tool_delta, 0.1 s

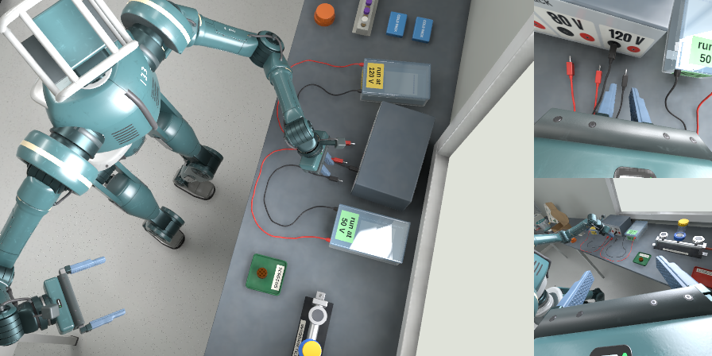R -364 1164 134, 82 41 40, 42 6 -91, 110. L 143 1463 506, 42 90 -15, -34 0 -94, 24. Base. Camera 2374, -2 95 31, 100 2 0

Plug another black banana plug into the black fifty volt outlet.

R500500500 L493504499500500500500
